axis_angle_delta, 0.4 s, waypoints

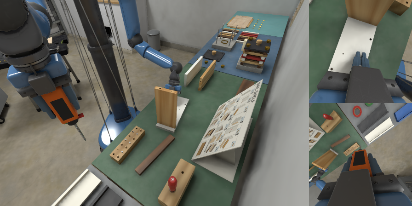R 736 -127 1286, 1 0 -100, 14 -99 0, 46. L 437 304 843, 45 -36 -82, -63 -78 -1, 6. Base. Camera 1080 3 1557, -68 21 -70, 35 93 -7

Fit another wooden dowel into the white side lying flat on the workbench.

right position: 0.1 0.1 0.0; rotation: -0.67 0.75 -0.01 0.1; gripper: 3.7
left position: 0.0 0.0 -1.4; rotation: 0.33 0.94 0.09 0.4; gripper: 0.0
base: 0.0 0.0 0.0
